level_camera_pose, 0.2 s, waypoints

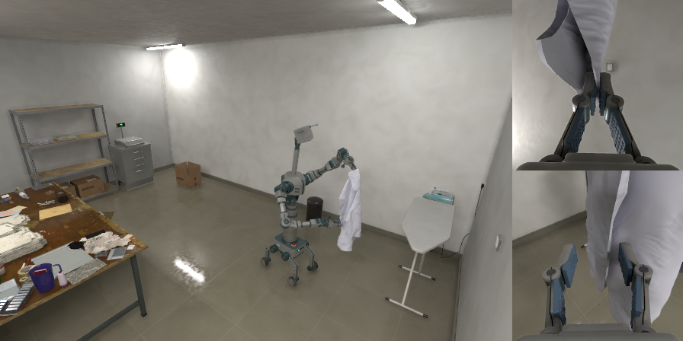R 804 1363 2245, 97 16 18, 19 0 -98, 50. L 875 800 2202, 39 57 -72, 89 -2 46, 2. Base. Camera 2205, 0 34 94, 100 0 0
R701841811597516518519500402050 L719700800539557428589498546002 B500500500

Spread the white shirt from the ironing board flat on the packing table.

R705841812597517517517500402050 L719700801539557428588498547002 B499500500
